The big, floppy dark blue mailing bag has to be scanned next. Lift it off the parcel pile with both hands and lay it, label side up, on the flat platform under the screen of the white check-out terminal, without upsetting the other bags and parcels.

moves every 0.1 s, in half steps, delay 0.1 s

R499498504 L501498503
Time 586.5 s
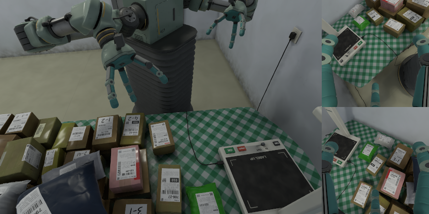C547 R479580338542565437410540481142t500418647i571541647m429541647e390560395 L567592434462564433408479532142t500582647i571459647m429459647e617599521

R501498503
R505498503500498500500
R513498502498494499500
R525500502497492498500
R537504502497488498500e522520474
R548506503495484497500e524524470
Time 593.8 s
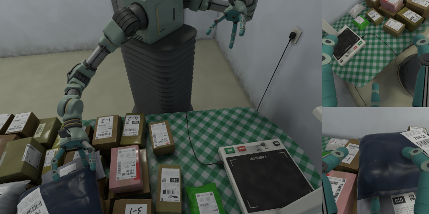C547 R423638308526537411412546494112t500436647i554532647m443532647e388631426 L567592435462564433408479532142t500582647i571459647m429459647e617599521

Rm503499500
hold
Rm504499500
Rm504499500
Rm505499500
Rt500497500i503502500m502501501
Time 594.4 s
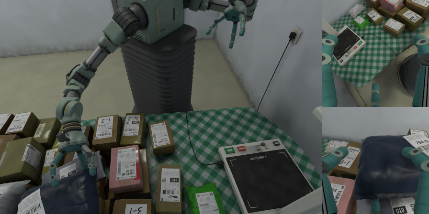C547 R424636304526537411412546494111t500436647i554532647m444532646e389629422 L567592435462564433408479532142t500582647i571459647m429459647e617599521

R501500503t500491500i509505500m495505501
R501504503496500499500m494505501
R500510500m495504501
R500512500m498502501
R500510500
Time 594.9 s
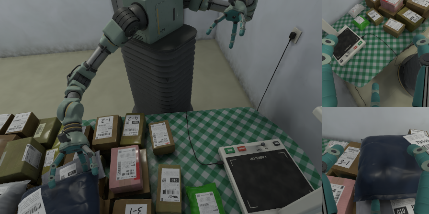C547 R424638304526536410412546493130t500428647i563536647m436537647e389631423 L567592435462564433408479532142t500582647i571459647m429459647e617599521

R499508502
R502508494m501499500
R505508484498500499500
R509508475
R511508469m500499499
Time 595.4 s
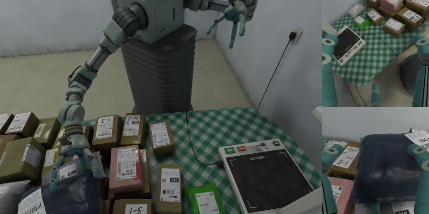C547 R425640302526535410412546493129t500427647i563536647m437537647e390632422 L567592435462564433408479532142t500582647i571459647m429459647e617599521

R509506468497500501500
R508502469
R507498478
R505496489
hold
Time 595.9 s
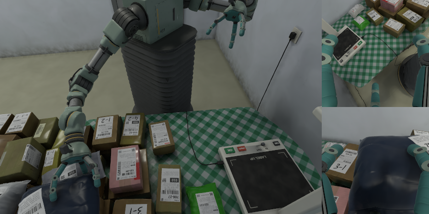C547 R426642296526534410412546492130t500427647i563536647m436536646e393632417 L567592435462564433408479532142t500582647i571459647m429459647e617599521

Rm501500500
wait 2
Rt500507500i495497499m507497500
Rt500512500i491495499m512494500
Ri491495500m512493501
Rt500507500i490494500m512493501
Rt500504500i489494500m512493500
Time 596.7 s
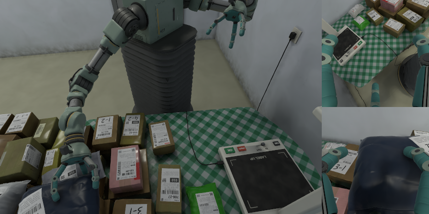C547 R426642296526534410412546492110t500437647i556532646m446532646e394632416 L567592435462564433408479532142t500582647i571459647m429459647e617599521

Rt500504500i490494500m511494500
Rt500506500i489494500m510494500
Rt500508500i489494500m511494500
Rt500508500i489494500m502499500
Rt500508500i500501500m499502500
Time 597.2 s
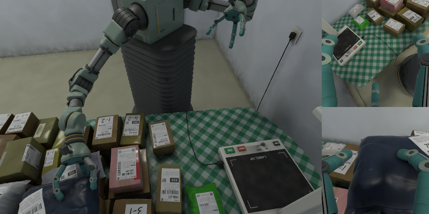C547 R426642296526534410412546492090t500445647i547526647m456524647e394632416 L567592435462564433408479532142t500582647i571459647m429459647e617599521

Rt500507500
Rt500511500m501501500
Rt500512500i500501500m501501500
Rt500512500
Rt500512500i499501500
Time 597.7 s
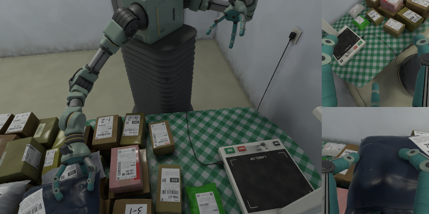C547 R426642296526534410412546492085t500460647i550528647m453526646e394632416 L567592435462564433408479532142t500582647i571459647m429459647e617599521

Rt500512500i500501500m501500500
Rt500512500
Rt500513499m501500500
Rt500508498i496498500m505498500
Rt500514494i479488499m521488498
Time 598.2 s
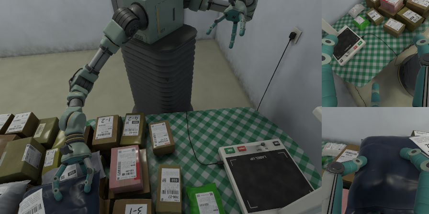C547 R427641296526534410412546492077t500474648i551529647m452528646e394632416 L567592435462564433408479532142t500582647i571459647m429459647e617599521

Rt500523488i465480493m535480492
Rt500528485i460477488m540477487
Rt500527486i466482487m536479486
Rt500525487i472486488m532481486
Rt500523488i473487488
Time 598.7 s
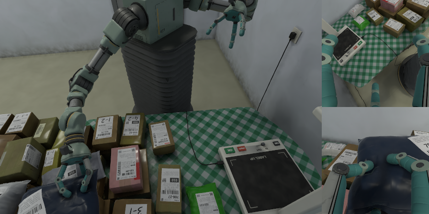C547 R426642296526534410412546492036t500489642i530514644m471518644e394632416 L567592434462564433408479532142t500582647i571459647m429459647e617599521

Rt500522488m528483486
R501496503t500522488i473487487m528482486 L501498503
Rt500522487m528481485
Rt500522487i477490488m529480485
Rt500522487i480493490m529480485
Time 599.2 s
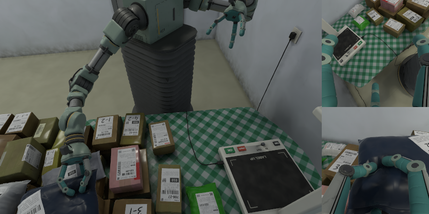C547 R427642296526534410412546492021t500496643i520507642m475518644e394632416 L567592435462564433408479532142t500582647i571459647m429459647e617599521

Rt500522486i488498495m528477484
Rt500522486i489499496m528476484
Rt500523485i488498495m528475483
hold
Rt500522486i489498495m527476484
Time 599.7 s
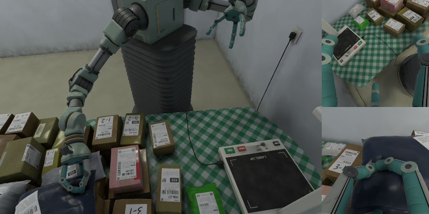C547 R427642296526534410412546492012t500499644i511502638m479521644e394631416 L567592434462564433408479532142t500582647i571459647m429459647e617599521

Rt500520487i491500496m524477486
Rt500518489i494501498m521479489
Rt500516491i497503500m518480491
Rt500513494i500505502m515482494
Rt500511495i502506503m513484495
Rt500509496i504507503m510485496
Rt500507496i505508503m510486496
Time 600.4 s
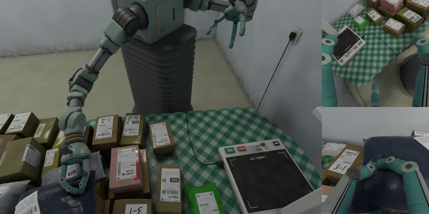C547 R427641296526534410412546492018t500499647i515504642m474524647e394631416 L567592435462564433408479532142t500582647i571459647m429459647e617599521

Rt500506497i506508503m509486497
Rt500506497i506509503m509487497
Rt500506497i506508503m509487498
Rt500506498i505508503m509487498
Rm509487498
R499498502501500498500t500506497i505508502
Ri505508502
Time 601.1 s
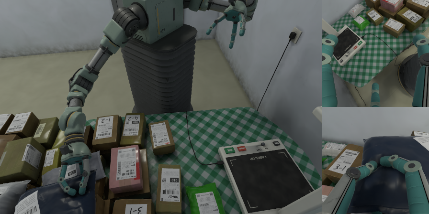C547 R427641296526534410412546492028t500496649i521507644m469525648e394631416 L567592435462564433408479532142t500582647i571459647m429459647e617599521

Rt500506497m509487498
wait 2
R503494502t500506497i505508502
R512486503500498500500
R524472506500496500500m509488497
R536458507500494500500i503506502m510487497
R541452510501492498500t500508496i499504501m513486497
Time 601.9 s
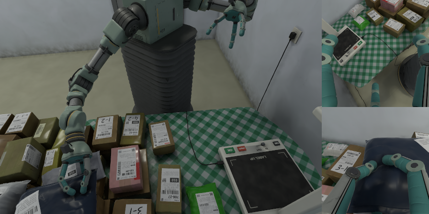C547 R428639296527534410412546491033t500495649i525510645m467526649e394631416 L567592434462564433408479532142t500582647i571459647m429459647e617599521

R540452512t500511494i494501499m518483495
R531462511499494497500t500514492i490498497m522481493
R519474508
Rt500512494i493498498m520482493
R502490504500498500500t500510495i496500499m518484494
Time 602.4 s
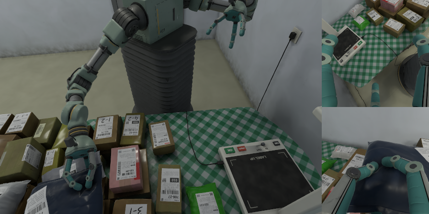C547 R435633297531534411412547488027t500498647i521510644m469524648e393629414 L567592434462564433408479532142t500582647i571459647m429459647e617599521

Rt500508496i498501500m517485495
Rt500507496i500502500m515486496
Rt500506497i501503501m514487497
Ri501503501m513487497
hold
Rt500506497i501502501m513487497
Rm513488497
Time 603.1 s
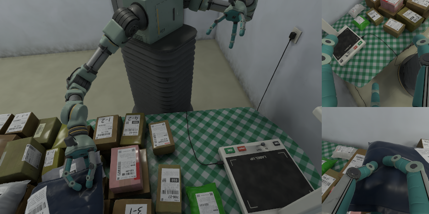C547 R435632298531534411412547487030t500497648i523511645m467524649e393629414 L567592434462564433408479532142t500582647i571459647m429459647e617599521

R501496503t500505497i501503500m512488497 Lt500498500i498501500m502501500
R516496505498496499500i502503500m512489497 Lt500490500i491505500m509505500
R536496511498492499500i501503500 Lt500488500i490506500m510506500
R561496516497486498500t500508496i498501500m516487496 Lt500489500i490506500m510506500
R580494521496480499500t500511494i493498498m520484494 Lt500492500i492505500m508505500
R590494523494478498500t500515492i489495496m524481492 L498500489499500502500t500494500i496502500m504502500
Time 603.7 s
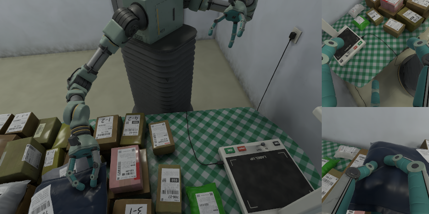C547 R439633298534534412413547484033t500496648i525513646m466524649e394629414 L567592434462564433408479532124t500570647i561465647m439465647e617599521

R592494527495476497500t500513492 L494506470497500505500t500496500i496502500m504502500
R591498536495474497500t500511494i494498498m520484493 L484514440495500508500t500501501i493504501m507504501
R586500544495472497500t500508496i499501500m517485495 L476524415492498512500t500505500i500500499m500500499
R578504556495472497500t500505498i503504502m514487496 L468536398490498512500t500500499i498501500m502501500
R568508568495472497500t500504498i505505502m512488497 L460546393490498512500t500486500i485509500m515509500e454560417
